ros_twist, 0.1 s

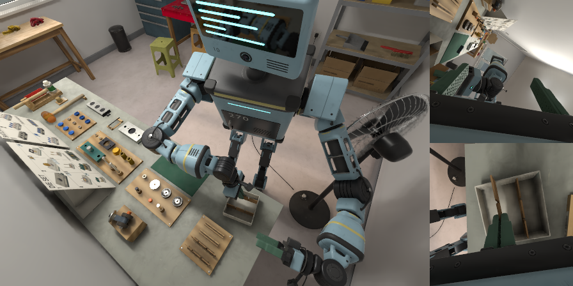R 385 59 82, 0 35 -94, 100 1 0, 2. L 553 173 207, -6 -100 2, 37 0 93, 110. Base. Camera 701 126 902, -53 -28 -80, -39 92 -7

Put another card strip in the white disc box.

right_twist: {linear: {x: -0.001, y: 0.002, z: -0.030}, angular: {x: -0.05, y: 0.01, z: -0.02}}
right_gripper: {position: 0.000}
left_twist: {linear: {x: 0.000, y: 0.000, z: 0.000}, angular: {x: 0.00, y: 0.00, z: 0.00}}
left_gripper: {position: 0.110}
cmd_vel: {linear: {x: 0.000, y: 0.000}, angular: {z: 0.00}}
